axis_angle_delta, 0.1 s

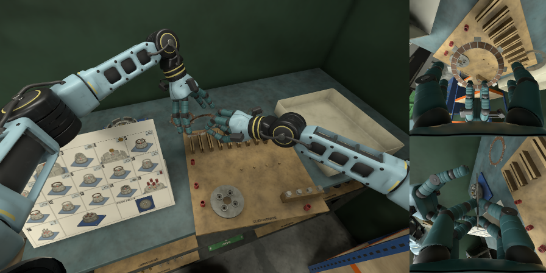R 533 61 220, 34 83 -44, -16 -40 -90, 0, tips 19 -6 130, 19 6 131, -19 6 130, -19 -6 130. L 556 115 226, -17 -40 -90, 93 -37 0, 112, tips 19 66 131, 19 -66 131, -19 -66 131, -19 66 131. Base. Head 10 50. Camera 131 14 645, 64 11 -76, 17 -98 0

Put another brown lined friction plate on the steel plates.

right position: 0.0 0.0 0.0; rotation: 0.99 -0.10 -0.03 0.1; thumb: 0.0 2.2 -1.3; index: 0.0 -3.4 -2.5; middle: 0.0 -3.1 -2.2; ring: 0.0 3.1 -2.2
left position: -0.3 -0.8 -1.8; rotation: 0.94 0.34 0.03 0.1; index: 0.0 0.0 0.0; middle: 0.0 0.1 0.0; ring: 0.0 -0.1 0.0
base: 0.0 0.0 0.0
